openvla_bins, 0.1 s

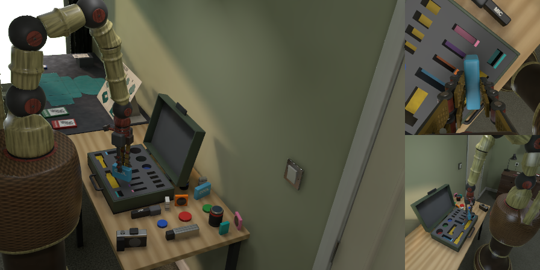R -351 136 1836, -9 88 47, -39 40 -83, 23. Base. Camera 1209, 10 -87 -48

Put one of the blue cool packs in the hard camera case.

124 121 141 131 116 121 26 128 128 128
